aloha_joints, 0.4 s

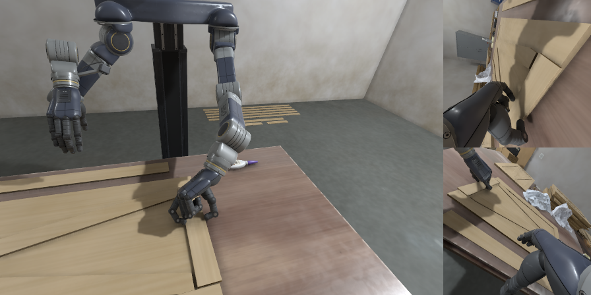R joints 70 49 -56 118 45 -97 16, 446 -313 117, 0 0 -100, 100 0 0, 96, tips 15 -12 123, 21 106 124, 4 106 125, -13 107 122, -28 104 102. L joints -11 67 -13 21 48 -52 -100, 740 -32 14, 56 0 -83, 0 100 0, 27, tips 16 -18 107, 16 -76 108, 6 -45 64, -11 -43 56, -22 -42 51. Torso joints 481. Camera 1094 -105 490, -78 27 -56, 28 96 7
[-0.184, 1.172, -0.222, 0.370, 0.840, -0.910, -1.750, 0.29, 0.016, -0.018, 0.107, 0.016, -0.076, 0.108, 0.006, -0.045, 0.064, -0.011, -0.043, 0.056, -0.022, -0.042, 0.051, 1.230, 0.848, -0.980, 2.055, 0.788, -1.699, 0.275, 1.00, 0.015, -0.012, 0.123, 0.021, 0.106, 0.124, 0.004, 0.106, 0.125, -0.013, 0.107, 0.122, -0.028, 0.104, 0.102, 0.481]

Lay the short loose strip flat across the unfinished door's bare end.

[-0.192, 1.190, -0.219, 0.336, 0.844, -0.897, -1.761, 0.13, 0.016, -0.030, 0.104, 0.019, -0.062, 0.103, 0.006, -0.045, 0.063, -0.011, -0.043, 0.056, -0.021, -0.041, 0.052, 1.230, 0.848, -0.980, 2.055, 0.788, -1.699, 0.275, 1.00, 0.015, -0.012, 0.123, 0.021, 0.106, 0.124, 0.004, 0.106, 0.125, -0.013, 0.107, 0.122, -0.028, 0.104, 0.102, 0.481]
